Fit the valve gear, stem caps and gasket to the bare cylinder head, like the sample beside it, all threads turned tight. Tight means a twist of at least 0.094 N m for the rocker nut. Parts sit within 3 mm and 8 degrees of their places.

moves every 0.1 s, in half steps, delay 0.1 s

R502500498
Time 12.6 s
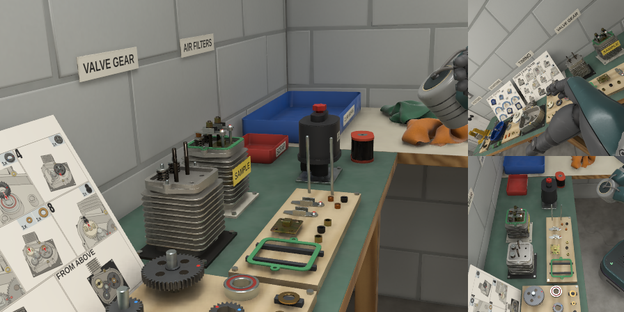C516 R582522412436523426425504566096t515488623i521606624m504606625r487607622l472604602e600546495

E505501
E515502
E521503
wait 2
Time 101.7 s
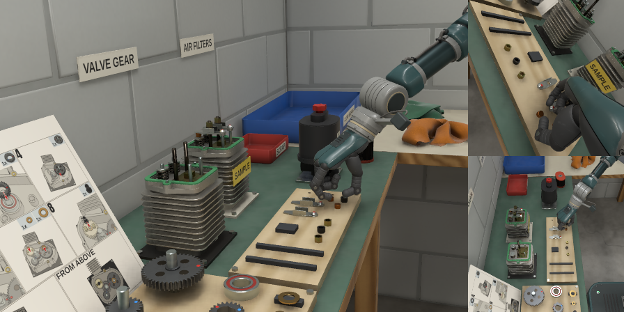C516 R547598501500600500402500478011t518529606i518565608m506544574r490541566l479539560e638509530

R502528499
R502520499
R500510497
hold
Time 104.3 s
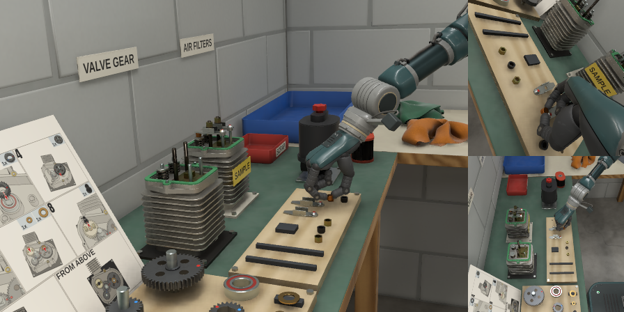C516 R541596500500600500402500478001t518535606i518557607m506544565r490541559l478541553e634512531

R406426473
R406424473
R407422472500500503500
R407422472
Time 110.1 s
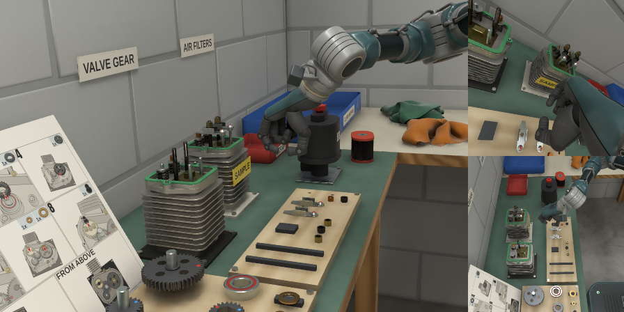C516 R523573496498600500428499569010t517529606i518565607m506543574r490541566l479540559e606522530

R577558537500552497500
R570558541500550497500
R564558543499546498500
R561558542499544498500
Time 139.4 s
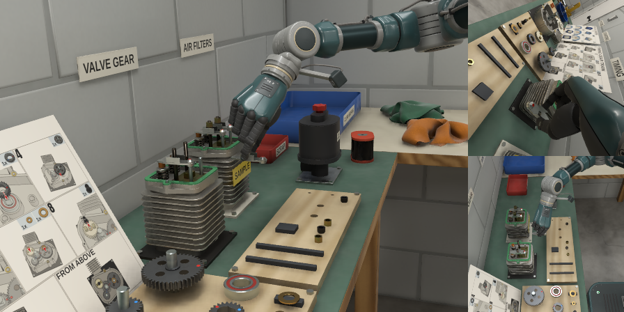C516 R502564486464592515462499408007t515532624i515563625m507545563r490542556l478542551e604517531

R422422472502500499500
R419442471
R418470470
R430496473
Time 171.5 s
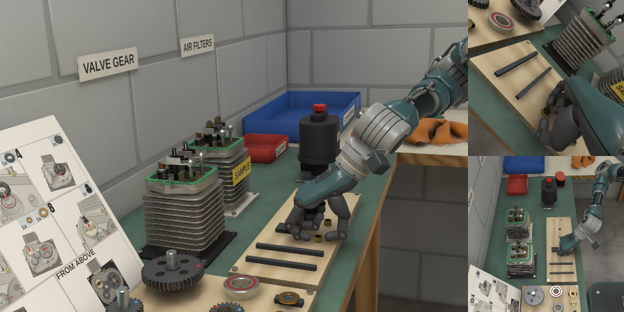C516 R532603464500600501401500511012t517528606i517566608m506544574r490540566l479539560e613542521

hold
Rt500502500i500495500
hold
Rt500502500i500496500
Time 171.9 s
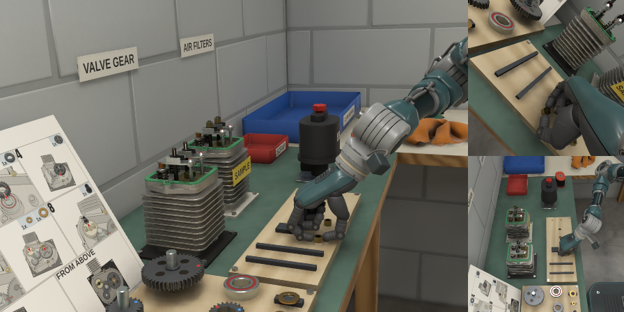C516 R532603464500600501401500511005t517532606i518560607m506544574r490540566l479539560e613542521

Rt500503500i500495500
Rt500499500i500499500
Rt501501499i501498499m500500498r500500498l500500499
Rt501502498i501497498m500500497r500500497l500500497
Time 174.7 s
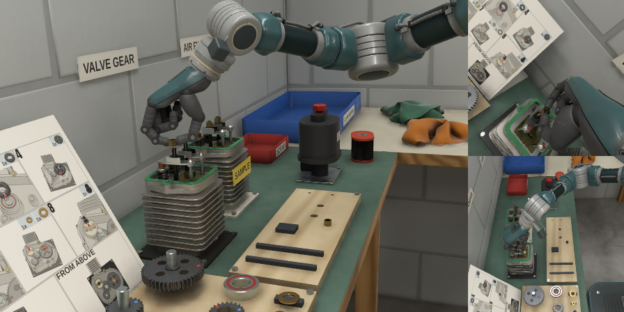C516 R472558469496600500400496504002t518534606i519558608m507545565r490542557l479542552e567527513

hold
hold
R500500497
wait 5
R502500496
hold
Rt500502499i501495497
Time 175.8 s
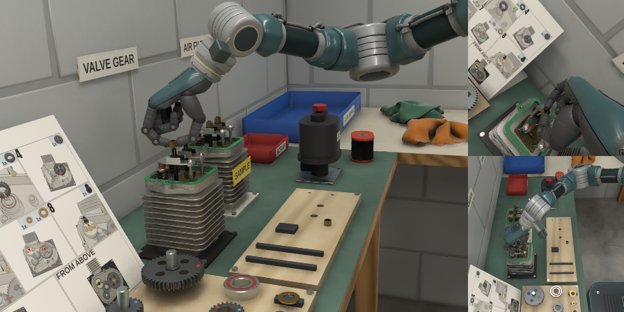C516 R472558469495600501400495504002t518534606i519558608m507545565r490542557l479542552e567527513

hold
hold
R502504499
R502510499
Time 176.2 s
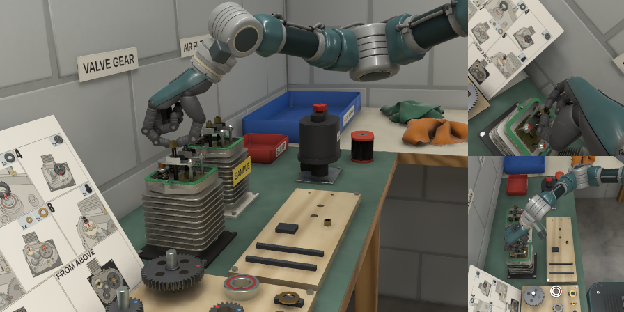C516 R472558469495600501400495504002t518534606i519558608m507545565r490542557l479542552e567527513

R502514499
R502514496
hold
R502502496
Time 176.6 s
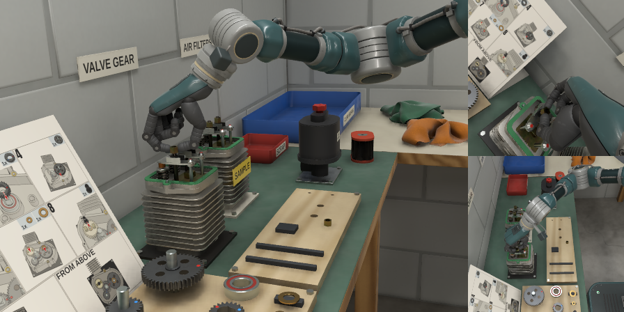C516 R472561469495600501400495504003t518534606i519558608m507545565r490542557l479542552e568528512

hold
hold
R502502496499500496500
R502504496499500491500
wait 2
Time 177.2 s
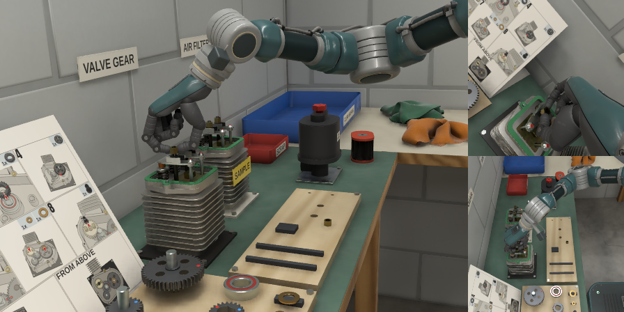C516 R472561469498600500400498504003t518534606i519558607m507545565r490542557l479542552e567528512

R502502496500498497500t500504498i500496498m500500501
Rt500500499i500502499m500500502r500500502l500500501
R502502496502500499500t500498500i500505500m500500503l500499502
Rt498498500i503504500r500499503
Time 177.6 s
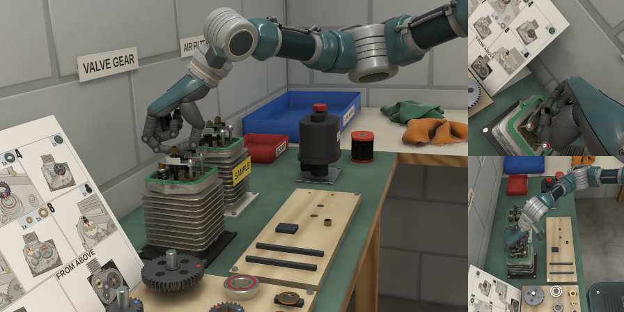C516 R472561469500600500400500503003t518534606i518558607m507545566r490542558l478542552e566528512

Rt494499501i506501501m500500502l501499502
Rt491501500i509498500m500500502r500499502l501500502
Rt491502500i507496500m500500502r500500502
Rt495503500i503496500m500500502
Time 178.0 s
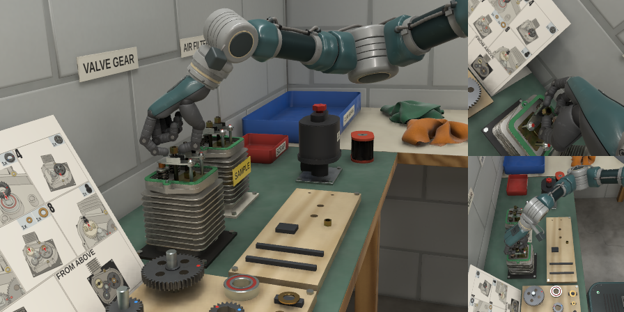C516 R472562469500600500400500504006t514532606i523562607m507545568r490541560l479541554e566528512

Rt501505499i499494499l500500501
Rt504507499i496493498r500500501
Rt506505499i496494498m500500501
hold
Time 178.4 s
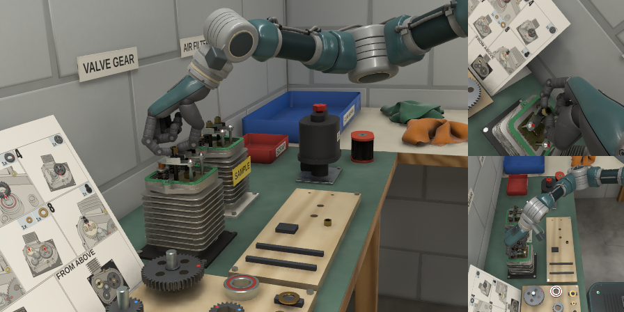C516 R472562469500600500400500504000t508536605i527556607m507545570r490542562l479541556e566528512

Rt505503499l500500501
Rt505503498i497496498
Rt505503498i496497498r500500501
Rt506503498i496497498
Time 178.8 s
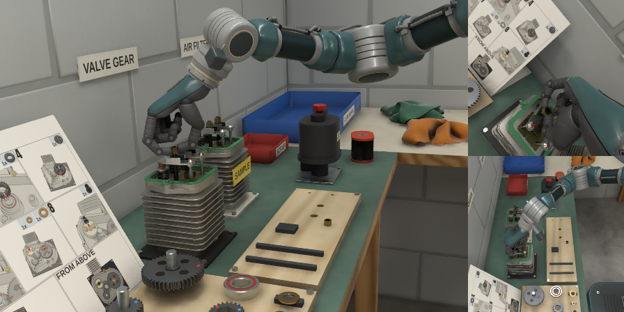C516 R472562469500600500400500504000t511537606i526556608m507545571r490541563l479541557e566528512

Rt506503498i496496498
Rt506504497i497496497
R502500496m500500501
Rt502500499i498500499
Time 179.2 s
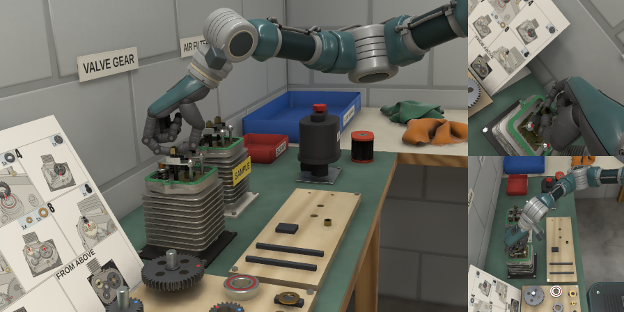C516 R472562469500600500400500504002t516534606i520557608m507545571r490541564l478541557e566528512

Rt502499500i499503500
Rt502497500i499505500
Rt500498500i501503500
Rt495499500i504501500
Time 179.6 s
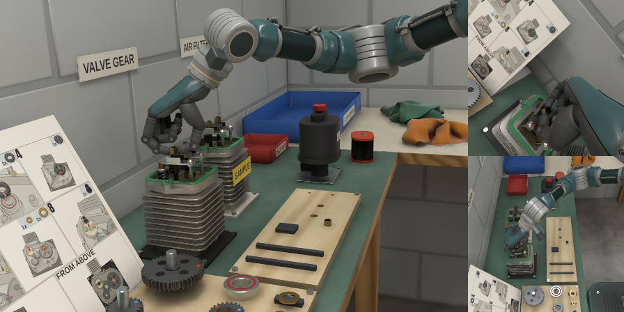C516 R472562469500600500400500504004t519534606i518560608m507545572r490541564l478541557e566528512

Rt490501500i508498500
Rt489502500i509496500
Rt493503500
Rt498504499i501495499
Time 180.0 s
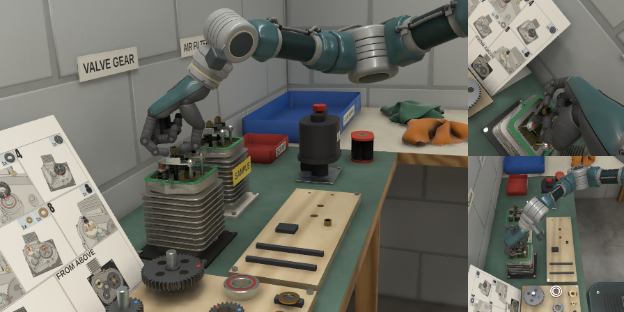C516 R472562469500600500400500504005t512533606i524561608m507545572r490541564l478541557e566528512

Rt503506499i497494498
Rt505507499i496493498
Rt505504499
Rt505503499i497496498
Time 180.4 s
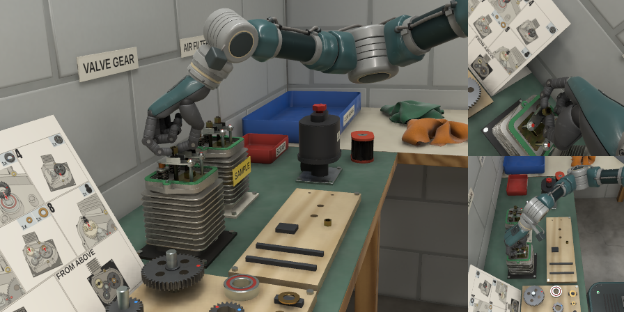C516 R472562469500600500400500504000t509537606i527556607m507545572r490541564l478541557e566528512

Rt505503498i496497498
Rt505503498
Rt506503498i496497498
Ri496496497
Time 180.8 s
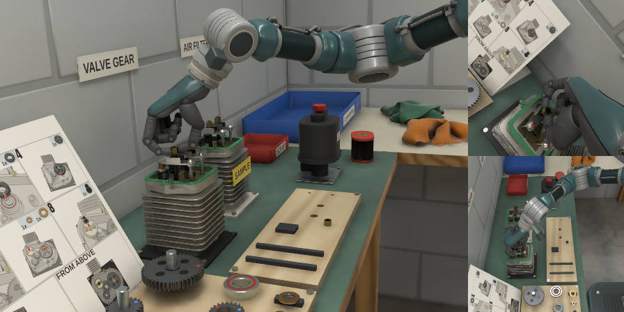C516 R472562469500600500400500504000t512536606i525556608m507545572r490541564l478541557e566528512

Rt506504497
Rt505504497i497496497
hold
Rt502499500i499501500
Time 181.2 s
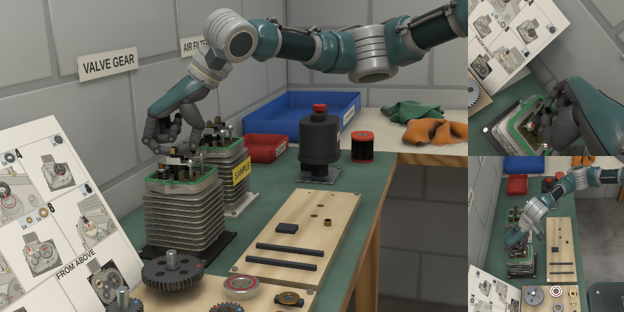C516 R472562469500600500400500504002t517535606i519558608m507545572r490541564l478541557e566528512

Rt502498500i500504500
Rt501497500i500504500
Rt497498500i503503500
Rt493500500i507500500
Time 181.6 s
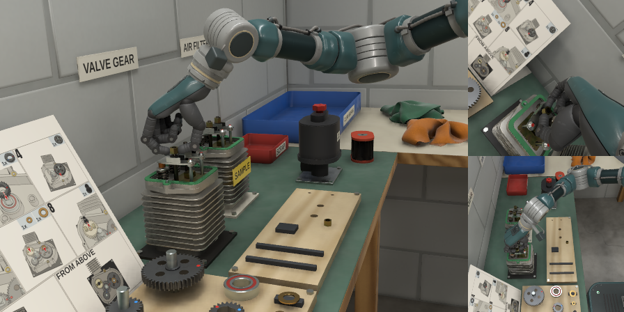C516 R472562469500600500400500504005t519533606i518560608m507545572r490541564l478541557e566528512

Rt489502500i509497500
Rt490503500i507496500
Rt496503499i503495499
Rt502505499i499494498
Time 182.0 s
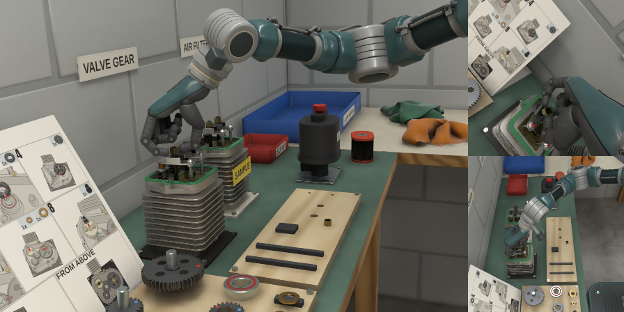C516 R472562469500600500400500504005t510533606i526560608m507545572r490541564l478541557e566528512

Rt505507499i496493498
Rt505505499
hold
Rt505503499i497496498
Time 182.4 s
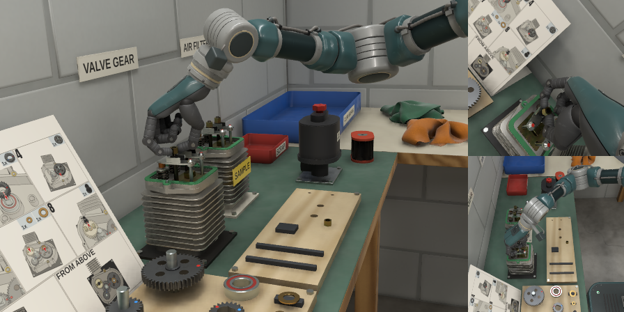C516 R472562469500600500400500504000t510537606i526555607m507545572r490541564l478541557e566528512

Rt505503498i496497497
Rt506503498i496497498
Rt506503498i496497498
Rt506504498i496496498
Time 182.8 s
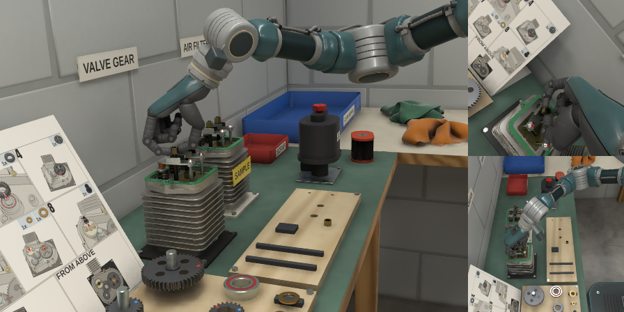C516 R472562469500600500400500504000t512536606i524556607m507545572r490541564l478541557e566528512

Rt505504498
Rt505505498
Rt502499500i498500500
Rt502499499i499503499
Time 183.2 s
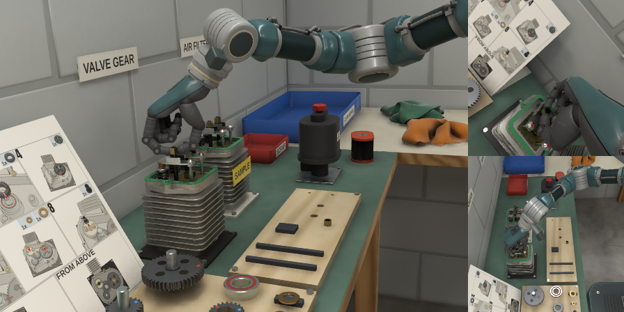C516 R472562469500600500400500504002t518534606i519558608m507545572r490541564l478541557e566528512

Rt501498499i499505499
Rt499498499i501504499
Rt494499500i505501500
Rt490501500i509498500
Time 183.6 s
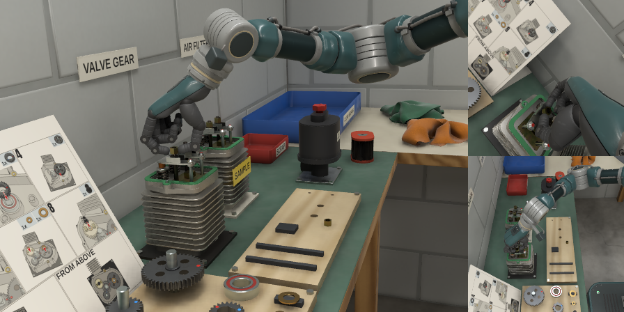C516 R472562469500600500400500504006t519532606i518562607m507545572r490541564l478541557e566528512

Rt490502500i509496500
Rt494503500i505496500
Rt500505500i500494500
Rt504507499i497493499
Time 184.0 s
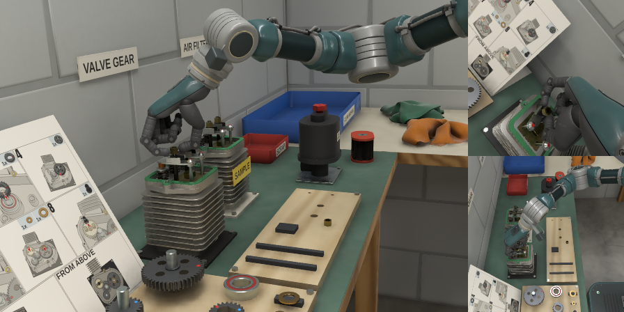C516 R472562469500600500400500504003t508534606i528559607m507545572r490541564l478541557e566528512

Rt505507499i496493498
Rt504504499
Rt504503499i496496498
Rt505503498i496497498
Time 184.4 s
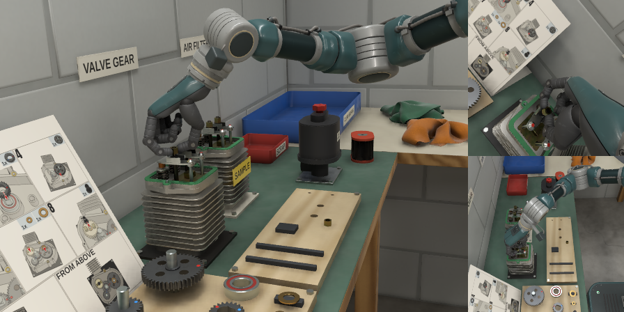C516 R472562469500600500400500504000t510537606i527555608m507545572r490541564l478541557e566528512

Rt506503498i496497498
Rt506503497i496497497
Rt506504497i496496497
Rt506504497
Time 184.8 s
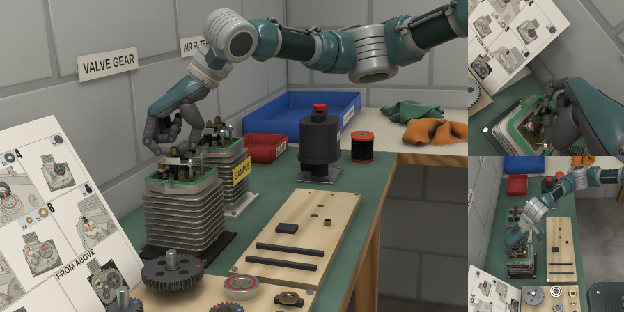C516 R472562469500600500400500504001t513535606i523557608m507545572r490541564l478541557e566528512

Ri498496498
Rt504505498
Rt502499500i499502500
Rt501497500i499505500
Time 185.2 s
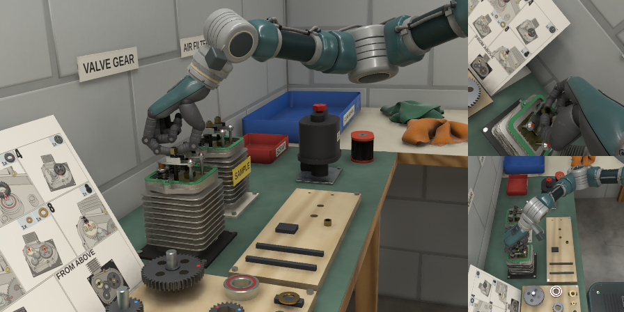C516 R472562469500600500400500504002t518534606i519558608m507545572r490541564l478541557e566528512

hold
Rt496499499i503502499
Rt492501500i508499500
Rt489502500i510496500
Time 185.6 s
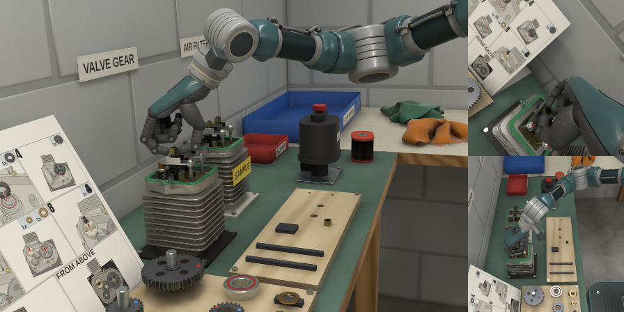C516 R472562469500600500400500504007t518532606i519562608m507545572r490541564l478541557e566528512

Rt492503500
Rt497504500i502495499
Rt502506499i497494498
Rt505507499i496493498
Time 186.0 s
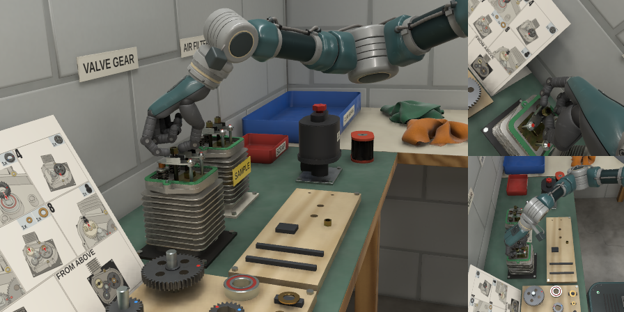C516 R472562469500600500400500504003t508534606i529559608m507545572r490541564l478541557e566528512

Rt505504499i496495499
hold
Rt505503498
Rt505503498i496496497
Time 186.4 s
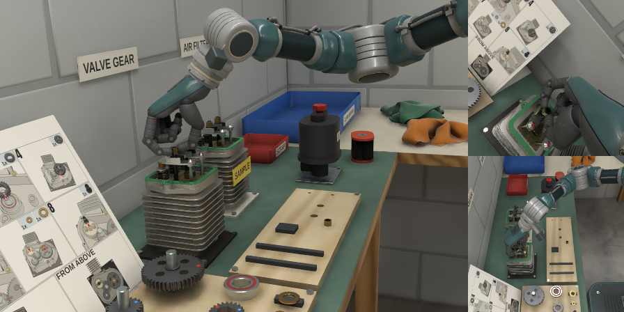C516 R472562469500600500400500504000t510537606i526556608m507545572r490541564l478541557e566528512

Rt506503498i496497497
Ri496497497
Rt506504497i497496497
Ri497496498
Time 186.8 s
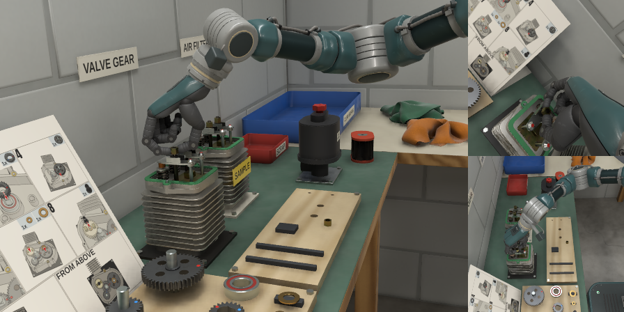C516 R472562469500600500400500504001t514535607i522557608m507545572r490541564l478541557e566528512

Rt505505497
Rt502499500i499501500
Rt502498500i500504500
Rt501497500i500504500
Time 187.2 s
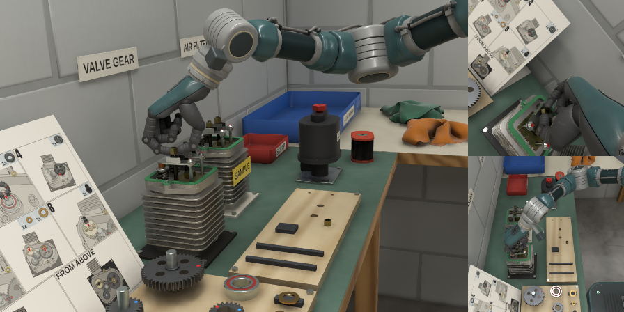C516 R472562469500600500400500504002t518534606i518558608m507545572r490541564l478541557e566528512

Rt498498499i502503499
Rt493500500i506500500
Rt490502500i509498500
Rt490503500i508496500
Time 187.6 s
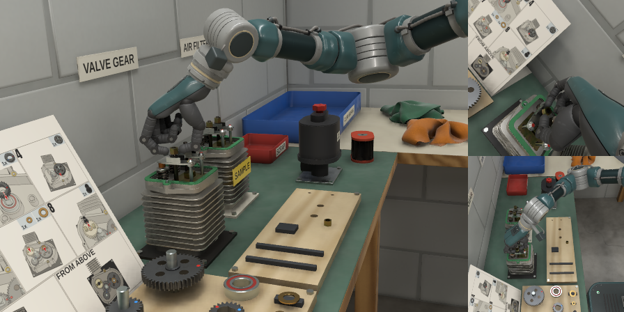C516 R472562469500600500400500504007t518532606i520562607m507545572r490541564l478541557e566528512

Rt495503500i504496500
Rt500505499i499494499
Rt504506499i496493498
Rt506505499i496494498
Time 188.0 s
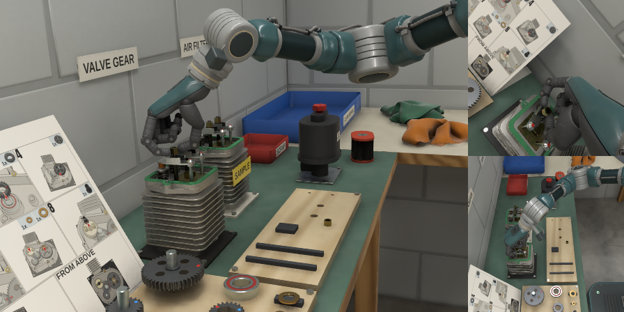C516 R472562469500600500400500504002t508535606i528558607m507545572r490541564l478541557e566528512

hold
Ri497496498
Rt504503498i496497498
Rt505503498
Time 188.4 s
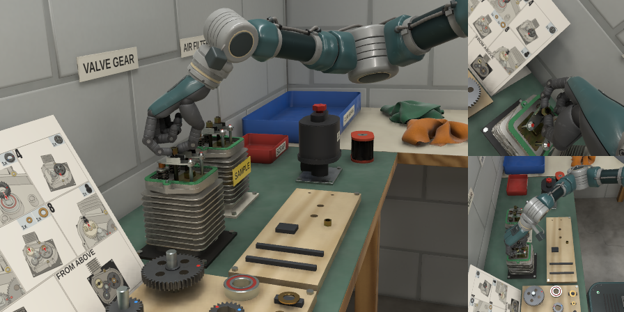C516 R472562469500600500400500504000t511537606i526556608m507545572r490541564l478541557e566528512

Rt506503498i496497498
Rt506504498i496496498
Rt506504497
hold
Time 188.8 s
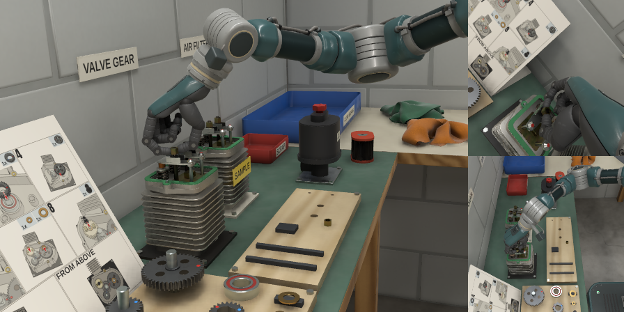C516 R472562469500600500400500504001t515535606i521557608m507545572r490541564l478541557e566528512

Rt502500499i499500499
Rt502499499i499503499
Rt502497499i499505499
Rt500498500i501503500
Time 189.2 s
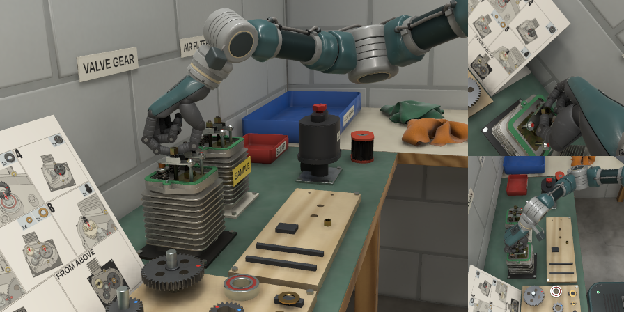C516 R472562469500600500400500504003t518534606i519559608m507545572r490541564l478541557e566528512

Rt495499500i504501500
Rt490501500i508498500
Rt489502500i509497500
Rt493503500i506496500
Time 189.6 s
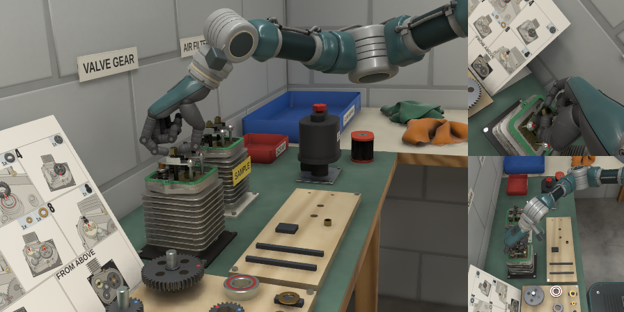C516 R472562469500600500400500504006t514532606i523562607m507545572r490541564l478541557e566528512

Rt498504500i501495499
Rt503506499i497493498
Rt505507499i496493498
Rt505504499
